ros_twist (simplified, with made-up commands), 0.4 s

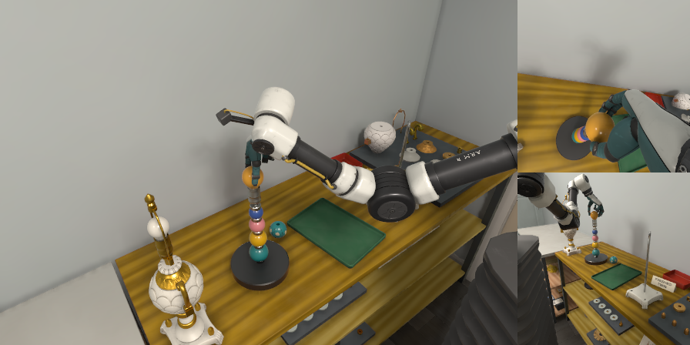R 559 -417 350, 17 17 -97, 5 -98 -17, 48, tips 14 14 124, 24 78 125, 6 78 125, -10 43 56, -22 42 51. Base. Camera 578 289 855, -4 -82 -58, -99 9 -6

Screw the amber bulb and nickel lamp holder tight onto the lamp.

twist: {linear: {x: 0.002, y: 0.000, z: -0.002}, angular: {x: 0.01, y: 0.00, z: 0.89}}
gripper: {position: 0.055}
thumb: {thumb_x: -0.004, thumb_y: -0.050, thumb_z: 0.005}
index: {index_x: 0.002, index_y: 0.029, index_z: 0.002}
middle: {middle_x: 0.000, middle_y: 0.029, middle_z: 0.005}
ring: {ring_x: 0.000, ring_y: 0.000, ring_z: 0.000}
little: {little_x: 0.000, little_y: 0.000, little_z: 0.000}
cmd_vel: {linear: {x: 0.000, y: 0.000}, angular: {z: 0.000}}
